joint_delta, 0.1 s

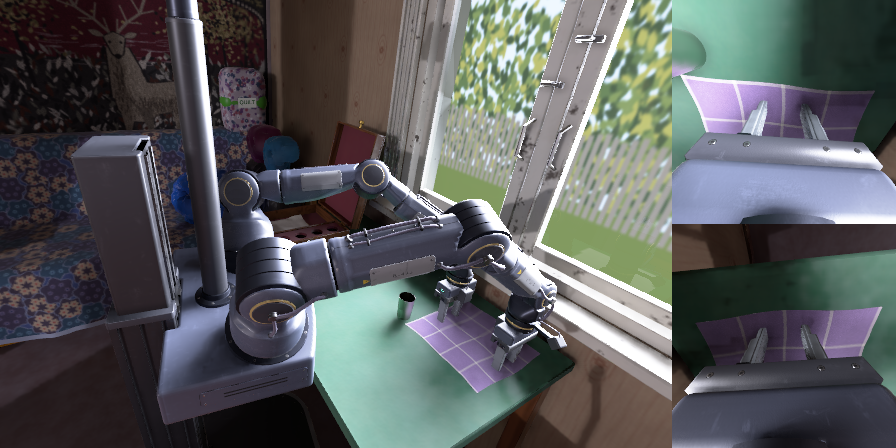R joints 7 72 -1 54 -24 54 -93, 631 -246 13, 0 0 -100, -99 -17 0, 48. L joints -17 88 14 42 -38 62 -41, 599 -62 13, 0 0 -100, 99 17 0, 48. Torso joints 548. Base. Camera -11 -650 669, 33 83 -45, 94 -34 6

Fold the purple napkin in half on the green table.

R500502500499500500500494 L500503500498500500499494 B500500500
